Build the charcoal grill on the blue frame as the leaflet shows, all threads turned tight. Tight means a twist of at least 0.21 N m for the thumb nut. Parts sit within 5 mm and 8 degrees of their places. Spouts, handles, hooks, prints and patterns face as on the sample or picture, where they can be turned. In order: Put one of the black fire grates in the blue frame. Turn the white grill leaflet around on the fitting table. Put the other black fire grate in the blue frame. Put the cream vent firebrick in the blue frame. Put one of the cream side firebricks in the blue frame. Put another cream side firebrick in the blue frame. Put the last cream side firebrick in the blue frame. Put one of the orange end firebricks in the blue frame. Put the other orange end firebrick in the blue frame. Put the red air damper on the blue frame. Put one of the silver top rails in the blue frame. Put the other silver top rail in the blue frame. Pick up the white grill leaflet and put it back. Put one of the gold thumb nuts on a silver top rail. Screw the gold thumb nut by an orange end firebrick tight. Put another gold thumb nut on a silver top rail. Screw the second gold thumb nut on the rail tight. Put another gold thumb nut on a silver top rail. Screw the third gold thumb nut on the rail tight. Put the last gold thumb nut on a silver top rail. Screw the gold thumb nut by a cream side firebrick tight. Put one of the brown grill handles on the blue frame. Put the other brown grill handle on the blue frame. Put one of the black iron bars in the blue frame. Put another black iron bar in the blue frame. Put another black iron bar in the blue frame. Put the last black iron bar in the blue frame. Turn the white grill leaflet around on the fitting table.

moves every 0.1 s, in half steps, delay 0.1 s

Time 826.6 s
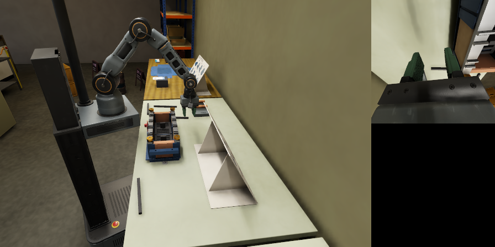C530 R514639503499600501403499475044e455526498

R532512565501462498500
R531510568501462498500
R531510568502462499500
R529512569502460499500
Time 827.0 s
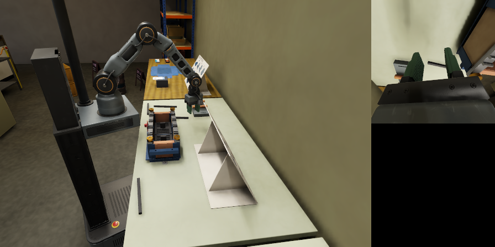C530 R520641517499600501414500448044e460531504

R527512569502460499500
R523512570501460498500
R524512572501462498500
R524512572502462499500
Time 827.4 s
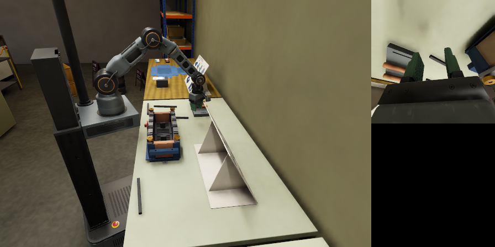C530 R526644532500600502433501426044e464537512

R522512573502462499500
R520512573499460498500
R518512574499460498500
R516514574502460499500
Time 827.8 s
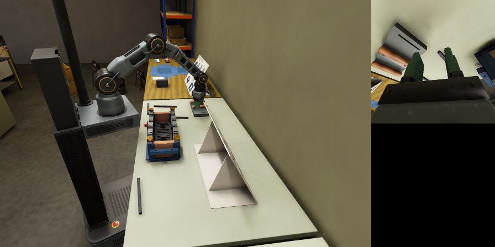C530 R531647548499600501457501410044e467545520

R516516574502462499500
R514516575501462498500
R512518576501462498500
R509518570502464499500
